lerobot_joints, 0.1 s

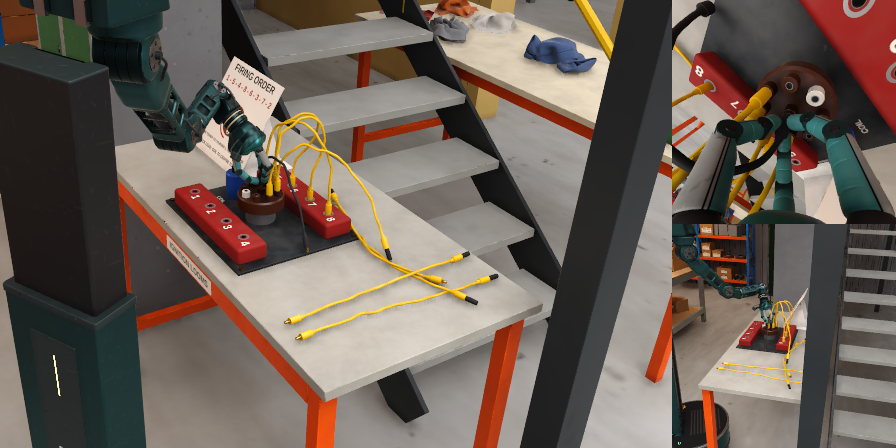R joints -20 37 57 -53 -106 -63, 582 43 989, 22 -24 -94, 22 96 -20, 10, tips 0 -13 151, 11 7 151, -12 7 151. Torso joints 827. Base. Camera -1005 -1016 1952, 77 40 -50, 49 -87 6
{"j1.pos": -19.7, "j2.pos": 36.9, "j3.pos": 57.1, "j4.pos": -52.8, "j5.pos": -106.4, "j6.pos": -63.4, "grip.pos": 7, "thumb_x.pos": 0.0, "thumb_y.pos": -13.0, "thumb_z.pos": 150.7, "index_x.pos": 11.3, "index_y.pos": 6.5, "index_z.pos": 150.8, "middle_x.pos": -11.8, "middle_y.pos": 6.8, "middle_z.pos": 150.8, "t1.pos": 827.4, "forward.pos": 0.0, "left.pos": 0.0, "turn_left.pos": 0.0}

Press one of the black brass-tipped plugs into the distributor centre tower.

{"j1.pos": -19.5, "j2.pos": 37.1, "j3.pos": 55.9, "j4.pos": -52.3, "j5.pos": -105.7, "j6.pos": -62.8, "grip.pos": 11, "thumb_x.pos": 0.0, "thumb_y.pos": 9.9, "thumb_z.pos": 136.2, "index_x.pos": -16.9, "index_y.pos": -10.0, "index_z.pos": 128.2, "middle_x.pos": 17.6, "middle_y.pos": -10.6, "middle_z.pos": 127.1, "t1.pos": 827.1, "forward.pos": 0.0, "left.pos": 0.0, "turn_left.pos": 0.0}
